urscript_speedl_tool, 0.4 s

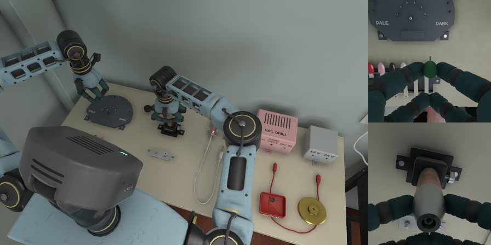R -74 801 551, 0 100 0, 100 0 -9, 18, tips 19 -18 108, 19 17 108, -19 5 104, -19 -5 103. L -324 686 577, 0 100 0, 95 0 -31, 8, tips 18 12 130, 19 -12 131, -19 -6 130, -19 6 130. Base. Camera 901, -2 83 56, 100 2 0

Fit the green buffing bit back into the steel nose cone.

speedl(in_tool([0.017, -0.037, 0.000, 0.01, 0.00, 2.18]), a=5) # right
rq_move(248) # right
set_thumb([0.000, 0.000, 0.003]) # right
set_index([0.000, 0.003, 0.005]) # right
set_middle([0.000, 0.003, 0.001]) # right
set_ring([0.000, 0.000, 0.003]) # right
speedl(in_tool([0.000, 0.000, 0.000, 0.00, 0.00, 0.00]), a=5) # left
rq_move(255) # left
set_thumb([0.000, 0.000, 0.000]) # left
set_index([0.000, 0.000, 0.000]) # left
set_middle([0.000, 0.000, 0.000]) # left
set_ring([0.000, 0.000, 0.000]) # left
set_base([0.000, 0.000, 0.000])
